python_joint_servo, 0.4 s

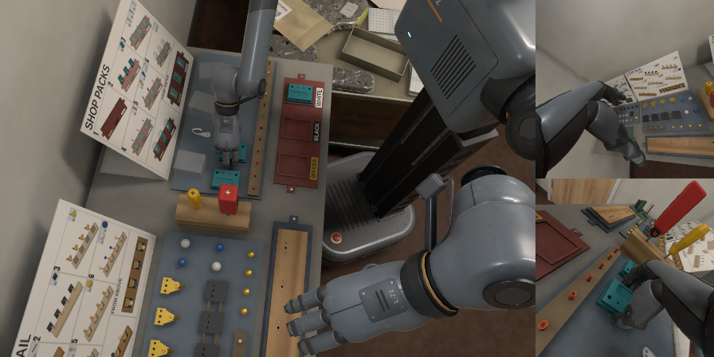R joints 47 55 -90 94 80 -15 -23, 496 -134 17, 1 3 -100, 39 92 3, 53, tips 17 11 123, 27 80 125, 6 80 124, -13 40 59. L joints 21 87 13 124 84 -91 39, 501 347 558, 0 0 -100, -100 0 0, 96, tips 17 13 122, 29 -106 123, 6 -107 125, -18 -107 121. Torso joints 813. Base. Camera 628 347 1097, -17 -32 -93, -94 34 6
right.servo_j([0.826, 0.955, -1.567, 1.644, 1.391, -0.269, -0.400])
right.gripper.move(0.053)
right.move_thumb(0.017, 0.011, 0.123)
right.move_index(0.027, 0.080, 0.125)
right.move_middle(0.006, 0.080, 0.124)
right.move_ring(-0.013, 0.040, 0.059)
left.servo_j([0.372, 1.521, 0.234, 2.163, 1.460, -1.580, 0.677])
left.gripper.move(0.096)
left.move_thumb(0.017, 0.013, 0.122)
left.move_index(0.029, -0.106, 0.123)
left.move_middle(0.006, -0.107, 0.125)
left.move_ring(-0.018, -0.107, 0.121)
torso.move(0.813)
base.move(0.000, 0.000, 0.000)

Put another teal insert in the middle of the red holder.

right.servo_j([0.824, 1.045, -1.536, 1.779, 1.272, -0.308, -0.272])
right.gripper.move(0.038)
right.move_thumb(0.018, 0.028, 0.121)
right.move_index(0.026, 0.072, 0.124)
right.move_middle(0.006, 0.071, 0.123)
right.move_ring(-0.013, 0.041, 0.058)
left.servo_j([0.370, 1.520, 0.238, 2.164, 1.460, -1.582, 0.678])
